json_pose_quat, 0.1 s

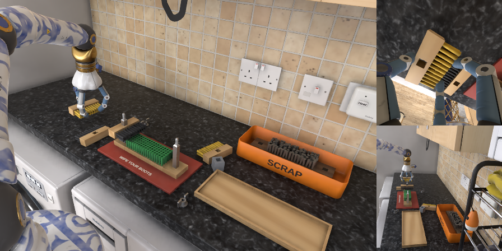R 512 405 75, 1 10 -100, -4 -99 -10, 65, tips 0 -54 146, 29 19 146, -28 18 145. Base. Camera 25 -342 526, 71 48 -51, 59 -81 6
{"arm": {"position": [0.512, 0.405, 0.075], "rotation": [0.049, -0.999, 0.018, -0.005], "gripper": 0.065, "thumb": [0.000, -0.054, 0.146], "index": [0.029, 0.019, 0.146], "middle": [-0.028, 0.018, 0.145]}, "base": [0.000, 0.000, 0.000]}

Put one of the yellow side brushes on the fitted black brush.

{"arm": {"position": [0.510, 0.360, 0.103], "rotation": [0.038, -0.999, 0.009, -0.007], "gripper": 0.050, "thumb": [0.000, -0.039, 0.145], "index": [0.026, 0.008, 0.144], "middle": [-0.025, 0.008, 0.143]}}
